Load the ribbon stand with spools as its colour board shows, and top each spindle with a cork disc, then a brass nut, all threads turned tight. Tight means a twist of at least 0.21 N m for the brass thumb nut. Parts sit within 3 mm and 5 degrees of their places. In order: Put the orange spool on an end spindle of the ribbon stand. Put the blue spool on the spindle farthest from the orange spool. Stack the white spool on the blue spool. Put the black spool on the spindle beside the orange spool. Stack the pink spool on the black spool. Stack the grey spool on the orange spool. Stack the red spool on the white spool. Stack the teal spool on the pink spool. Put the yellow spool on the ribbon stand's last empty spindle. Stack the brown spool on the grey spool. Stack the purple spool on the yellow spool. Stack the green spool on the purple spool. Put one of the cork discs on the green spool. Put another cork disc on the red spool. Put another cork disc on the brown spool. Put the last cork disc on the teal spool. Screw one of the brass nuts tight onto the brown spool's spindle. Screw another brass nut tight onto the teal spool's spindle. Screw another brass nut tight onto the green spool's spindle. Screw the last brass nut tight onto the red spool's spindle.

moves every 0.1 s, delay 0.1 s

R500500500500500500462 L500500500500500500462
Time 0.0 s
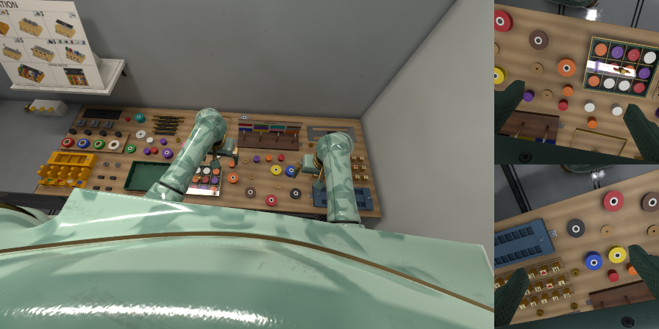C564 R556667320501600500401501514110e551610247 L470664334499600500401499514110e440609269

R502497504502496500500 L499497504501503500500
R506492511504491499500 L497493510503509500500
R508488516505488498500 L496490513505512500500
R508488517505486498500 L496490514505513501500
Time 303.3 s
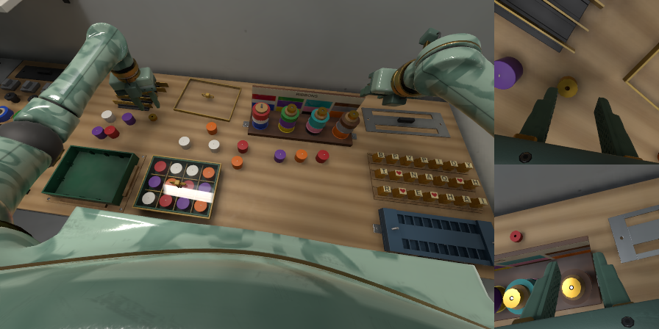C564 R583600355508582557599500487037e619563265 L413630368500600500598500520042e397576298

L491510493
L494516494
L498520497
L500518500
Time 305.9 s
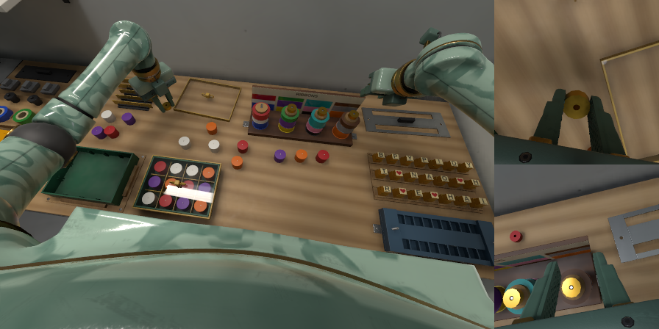C564 R583600355508582557599500487037e619563265 L434625365500600500558500581026e404578301

L537488497499451500500
L535489497500451500500e518498510
L535489497500452500500
L534490497500452500500
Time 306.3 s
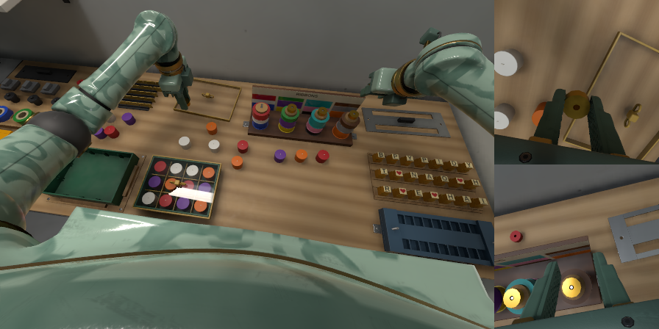C564 R583600355508582557599500487037e619563265 L448621364500600500498500600026e409577304

L533490498500451499500
L532489498500451499500
L533489497499452500500
L534489497499452500500e521492510
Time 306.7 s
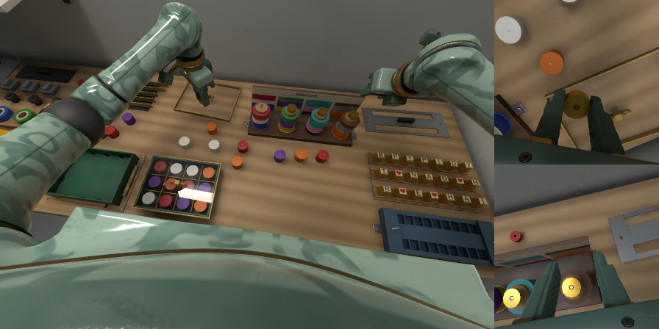C564 R583600355508582557599500487037e619563265 L463617363500600501432499573026e416574309

L534489497500451500500e522492510
L535489497500451499500e522490510
L537488497500452499500e524487510
L539487497500452500500e528485509
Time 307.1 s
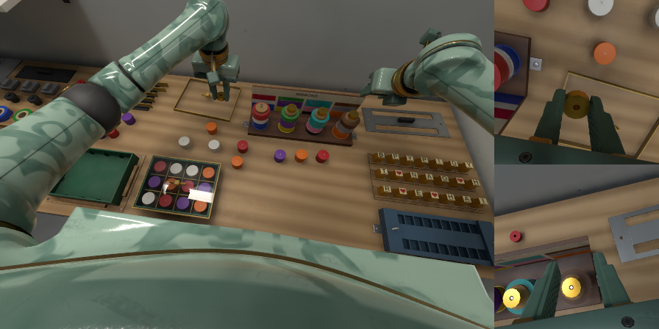C564 R583600355508582557599500486037e619563265 L480612362500600500400500500026e429568315

L542486497500452500500e532484509
L545486497500453500500e535483507
L545486497501457500500e538482505
L537487497501468500500
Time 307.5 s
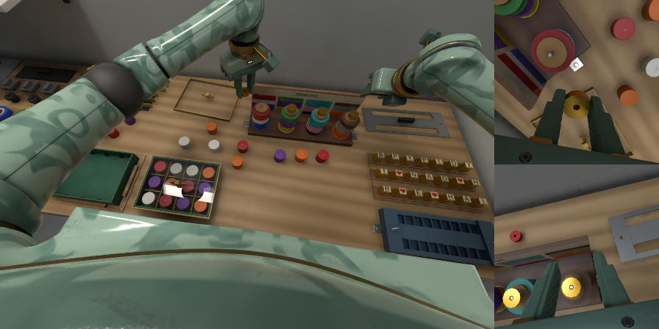C564 R583600355508582557599500487037e619563265 L499606361499600499424499435026e444560318

L526491497501480499500
L512495498500491499500
L503498500500497499500
hold
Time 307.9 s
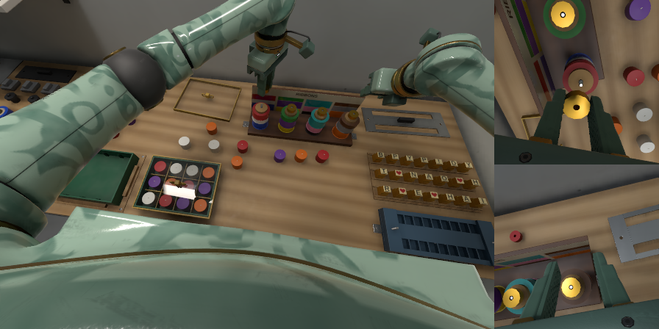C564 R583600355508582557599500487037e619563265 L509603360500600500443500418026e450557318

hold
L498510497
L497519496
L496520496
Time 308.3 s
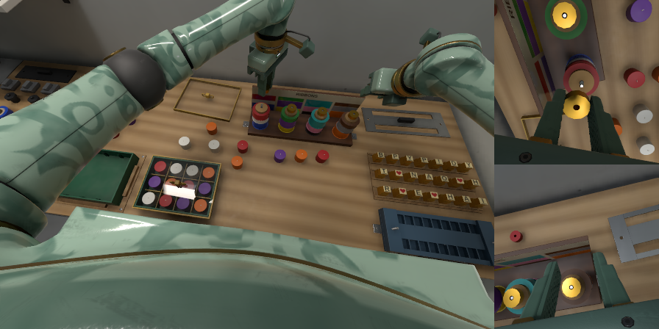C564 R583600355508582557599500487037e619563265 L508606360500600500443500418026e449560318

L497516497500499500500
L498513498
L499511499
L500511500
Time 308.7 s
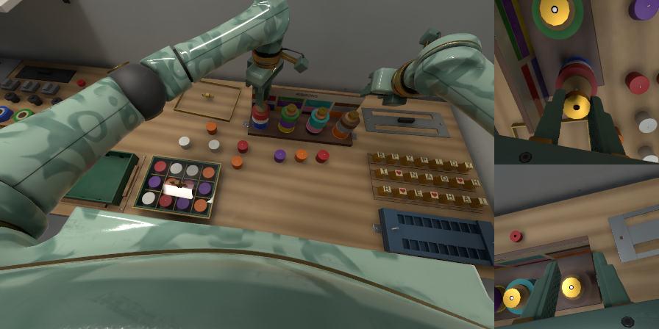C564 R583600355508582557599500487037e619563265 L507613359500600500444500417026e449564316

L500510500
L500508499
L500506500500504500500
L500503500500525500500
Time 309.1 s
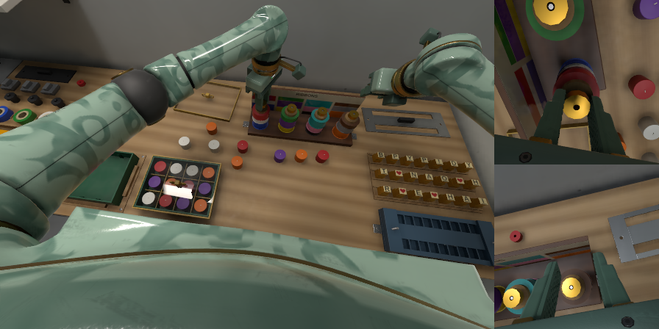C564 R583600355508582557599500487037e619563265 L507617359500600500444500417026e449565316

L499501499501547500500
L499501499501558500500
L499501499500560500500
L499501499500560500500
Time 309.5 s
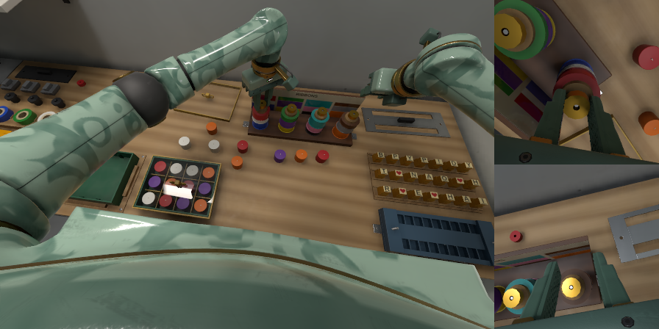C564 R583600355508582557599500487037e619563265 L507618359500600500404500473026e449566315

L499501499500560500500
L499501500500560500500
L499501500500560500500
L499501500501560500500
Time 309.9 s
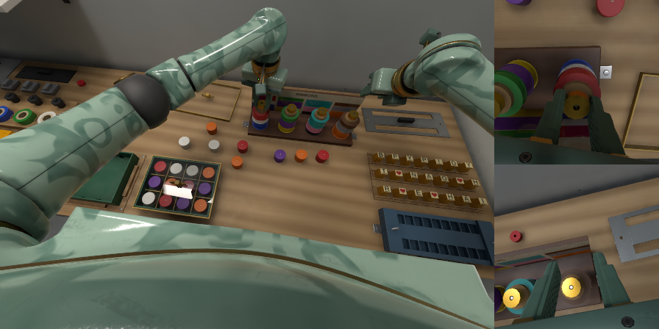C564 R583600355508582557599500487037e619563265 L507618359500600500413500549026e450567315

L499501500501560500500
L499501500500560500500
L499501500500560501500
L499501500501560500500
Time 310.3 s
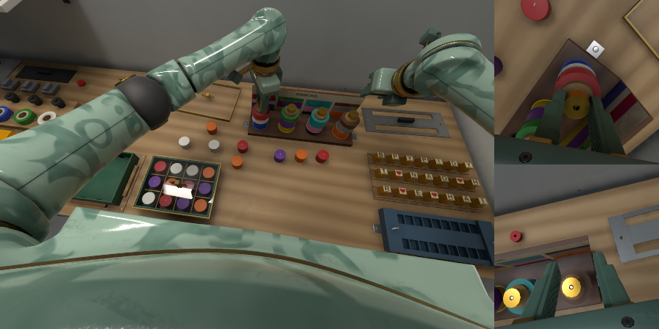C564 R583600355508582557599500487037e619563265 L507618359501600500483500599026e450567315

L499501500501560500500
L499501500500560500500
L500501500500560500500
L500501500501560500500
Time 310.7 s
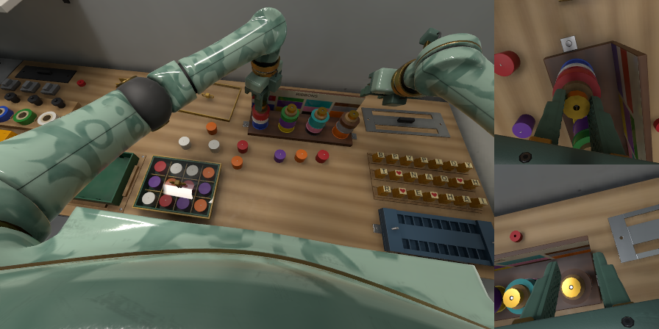C564 R583600355508582557599500487037e619563265 L507618359500600499574500567026e450568314

L500501500501560500500
L500501500501560500500
L500501500501560500500
L500501500501560500500
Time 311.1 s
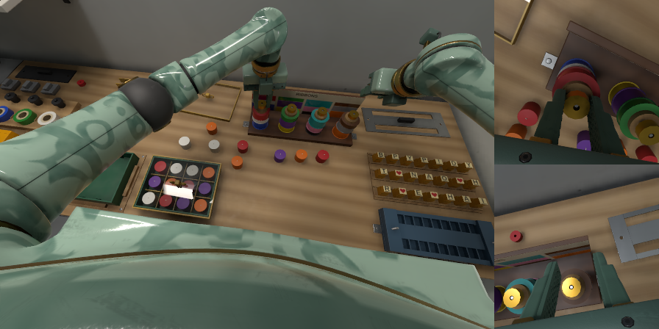C564 R583600355508582557599500487037e619563265 L507618359500600500600500495026e451568314

L500501500500560500500
L500501500500560500500
L500501500501556500500
L500501500500536500500
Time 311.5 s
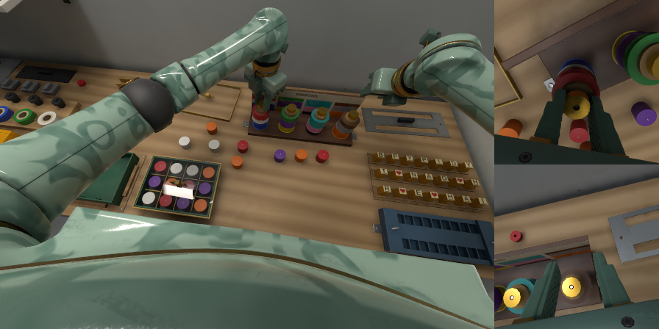C564 R583600355508582557599500487037e619563265 L507618359500600500550500413026e451568314

L500500500500513500500
hold
hold
L500501500500500500511
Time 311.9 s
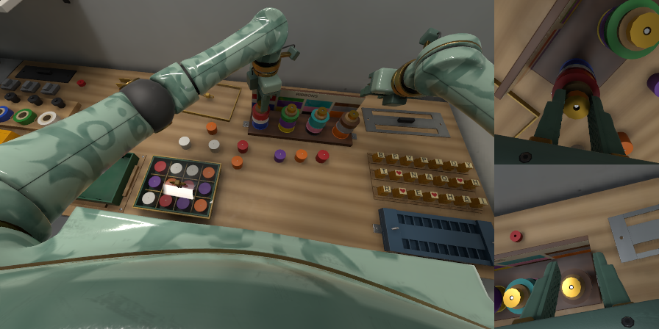C564 R583600355508582557599500487037e619563265 L507618359500600500531500405026e451568314

hold
L500500500
hold
L499499499500488500500
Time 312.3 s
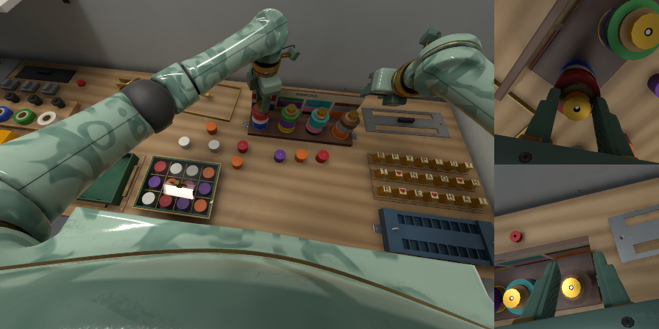C564 R583600355508582557599500487037e619563265 L507618359500600500531500405037e451568314

L499499499500465500500
L500499499500449500500
L500499499500444500500
L499499499500444500500
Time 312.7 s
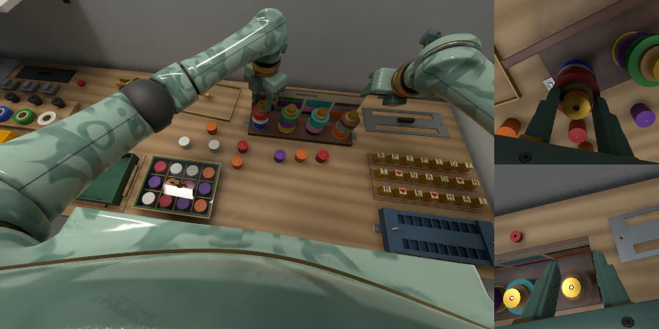C564 R583600355508582557599500487037e619563265 L507618359500600500576500435037e451568314

L499499500500444500500
L499499500500443500500
L499499499500443500500
L500499499500444500500
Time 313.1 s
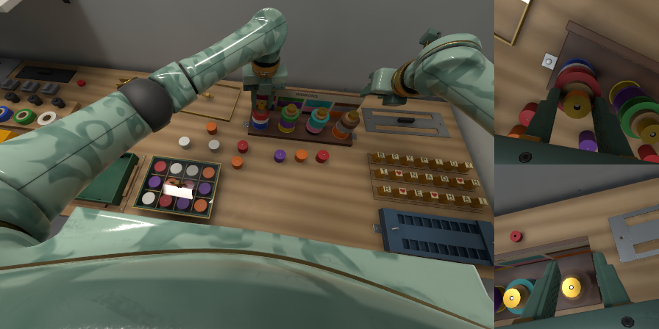C564 R583600355508582557599500487037e619563265 L507618359500600500597500525037e450568314

L500499499500444500500
L500499499499443500500
L500499500499443500500
L500500500500444500500
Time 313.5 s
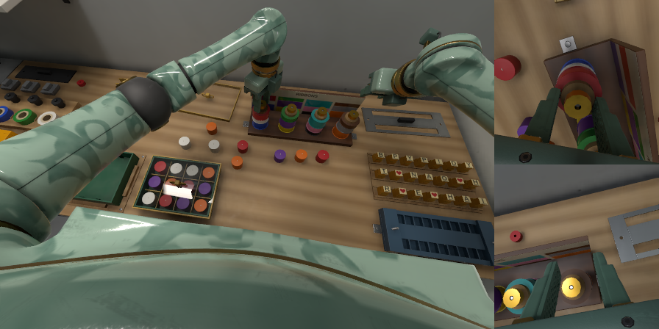C564 R583600355508582557599500487037e619563265 L507618359500600500545500589037e450567315

L500500499500444500500
L500500499500444500500
L500499500500443500500
L499499500499444500500
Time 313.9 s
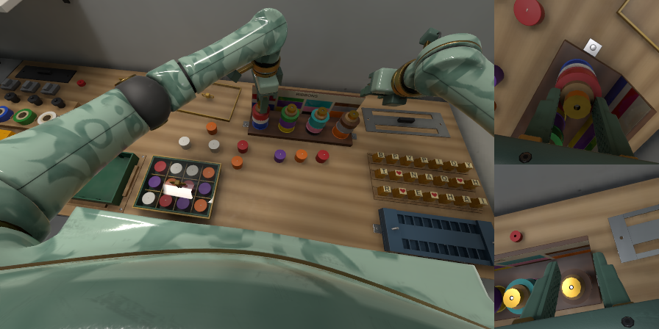C564 R583600355508582557599500487037e619563265 L507618359500600500462500593037e450567315

L499500499499444500500
L500500499500443500500
L500499500500443500500
L500499500500444500500
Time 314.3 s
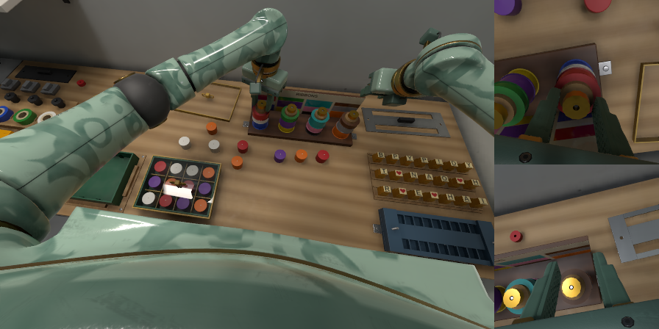C564 R583600355508582557599500487037e619563265 L507618359500600500405500532037e450566315

L500500499500444500500
L500499499500443500500
L499499500500443500500
L499500500500443500500
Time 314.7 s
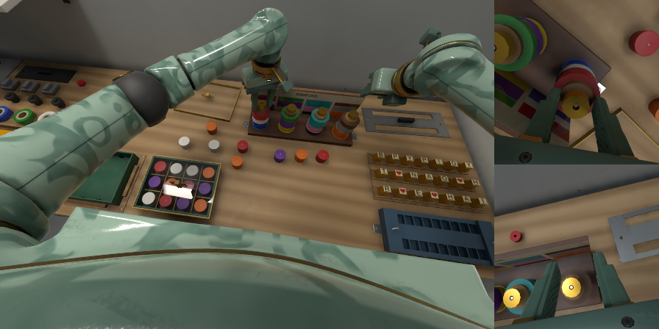C564 R583600355508582557599500487037e619563265 L507618359500600500413500450037e449565316

L500500499500444500500
L500499499500456500500
L500499500500479499500
hold
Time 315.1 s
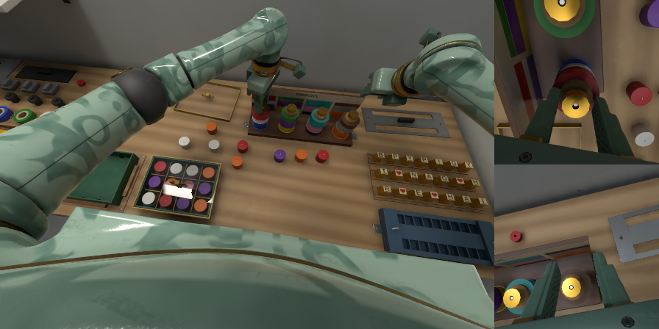C564 R583600355508582557599500487037e619563265 L507618359500600500457500410037e449565316

L499500499500500500500
hold
hold
L500499500500500500483
